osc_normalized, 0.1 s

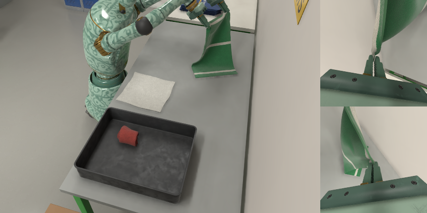R 707 -43 311, 70 -5 -71, 63 -43 65, 3. L 799 166 308, 71 -3 -71, -63 42 -65, 6. Base. Camera 815 -1437 1063, -18 67 -72, 96 27 1

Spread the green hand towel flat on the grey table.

[0.086, -0.051, 0.114, -0.066, -0.083, 0.063, 0.94, 0.015, -0.007, 0.117, -0.068, -0.088, 0.065, 0.88, 0.000, 0.000, 0.000]
